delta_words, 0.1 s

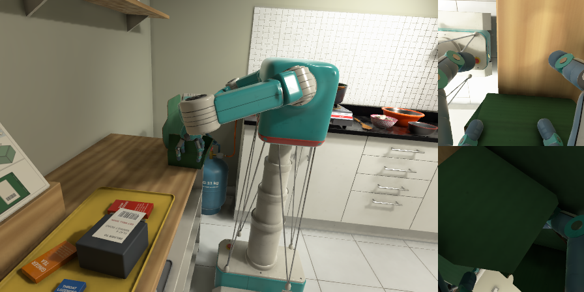R -83 461 1166, -7 61 -79, 100 1 -8, 126, tips 0 -102 103, 36 0 123, 0 100 105, -64 0 123. L -87 411 911, 0 100 -1, -75 0 -66, 93, tips 0 54 123, 52 0 123, 0 -52 123, -50 0 123. Base. Camera 1303, 3 37 93, 100 -7 0

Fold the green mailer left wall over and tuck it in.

R right 2 down 7 ccw 1 tipright 1t500498498i516500500m500501499r499500500 L left 12 up 6 away 20 tipleft 2 close 61t500473497i457500489m500544489r543500488 B500500500
